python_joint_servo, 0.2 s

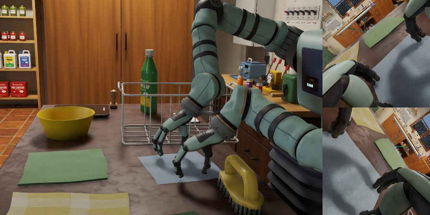R joints 118 29 -121 104 71 -59 124, 510 -13 21, 4 -10 -99, 98 18 2, 48, tips 13 9 104, 18 69 105, 3 70 105. L joints 52 50 -50 123 62 -102 112, 484 127 22, 4 -15 -99, -100 -10 -3, 48, tips 12 -9 105, 18 -69 105, 4 -70 105. Torso joints 241. Camera 690 910 370, -16 -96 -24, -99 15 2
right.servo_j([2.059, 0.498, -2.104, 1.811, 1.247, -1.035, 2.168])
right.gripper.move(0.048)
right.move_thumb(0.013, 0.009, 0.104)
right.move_index(0.018, 0.069, 0.105)
right.move_middle(0.003, 0.070, 0.105)
left.servo_j([0.900, 0.870, -0.878, 2.140, 1.085, -1.777, 1.952])
left.gripper.move(0.048)
left.move_thumb(0.012, -0.009, 0.105)
left.move_index(0.018, -0.069, 0.105)
left.move_middle(0.004, -0.070, 0.105)
torso.move(0.241)

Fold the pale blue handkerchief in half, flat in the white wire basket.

right.servo_j([2.039, 0.488, -2.106, 1.803, 1.225, -1.040, 2.184])
right.move_thumb(0.012, 0.009, 0.105)
right.move_index(0.018, 0.070, 0.106)
right.move_middle(0.003, 0.069, 0.105)
left.servo_j([0.883, 0.865, -0.887, 2.136, 1.053, -1.760, 1.945])
left.move_index(0.018, -0.070, 0.106)
